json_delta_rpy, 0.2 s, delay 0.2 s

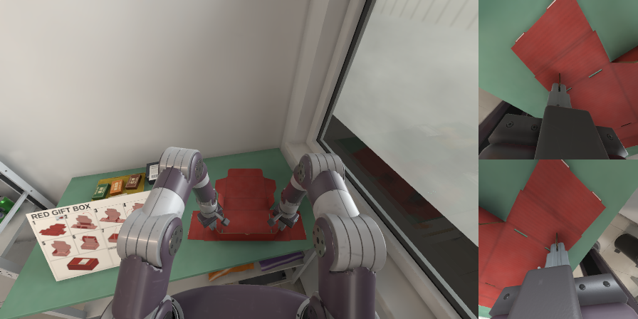R 432 -190 58, -2 1 -100, -67 -74 1, 2. L 431 124 60, -2 -1 -100, 67 -74 -1, 2. Base. Camera 25 0 870, 72 0 -69, 1 -100 0

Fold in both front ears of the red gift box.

{"right": {"position": {"x": 1.4, "y": 21.2, "z": 0.0}, "rotation": {"roll": 0.3, "pitch": 0.0, "yaw": 23.1}, "grip": 0.00}, "left": {"position": {"x": 1.4, "y": -21.2, "z": 0.0}, "rotation": {"roll": 0.1, "pitch": 0.3, "yaw": -23.0}, "grip": 0.00}}
